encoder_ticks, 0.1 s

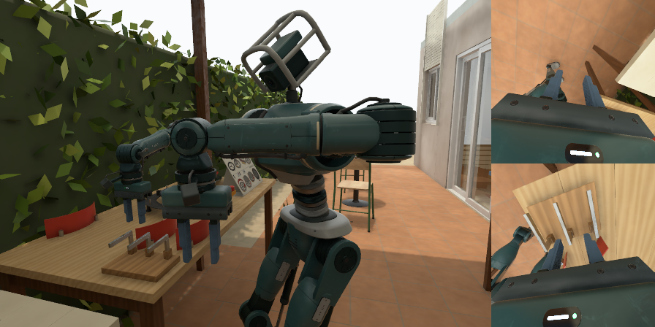R joints 91 24 -100 77 -87 81 7, 535 -115 157, 0 0 -100, 71 -70 0, 40. L joints 106 69 -104 102 -84 90 90, 437 371 231, -1 0 -100, 85 -53 -1, 40. Torso joints 432. Base. Camera 542 856 471, -37 -92 -16, -93 38 -3
3086,2325,912,2927,1062,2973,2129,40,3255,2837,864,3210,1089,3075,3076,40,432,0,0,2048

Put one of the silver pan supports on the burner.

3086,2325,912,2927,1063,2972,2129,40,3255,2836,864,3209,1089,3076,3076,40,432,-1,1,2055
